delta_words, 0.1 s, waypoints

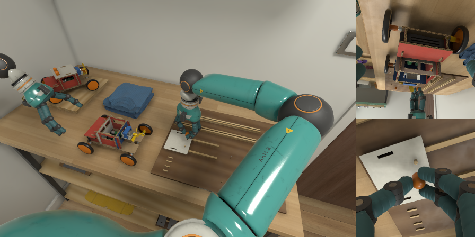R 48 547 474, 0 100 1, 85 1 -52, 4, tips 0 -11 144, 12 10 146, -12 11 146. L -379 482 482, 57 82 -5, 9 0 100, 120, tips 0 69 145, 12 -68 146, -12 -68 146. Base. Camera 621, 2 71 71, 100 -3 0

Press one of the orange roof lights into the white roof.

R left 7 down 15 near 25 tipnear 1 close 4t500508496i500494498m500495498 L right 0 tipaway 0 close 1t500500500i500500500m500500500 B500501500
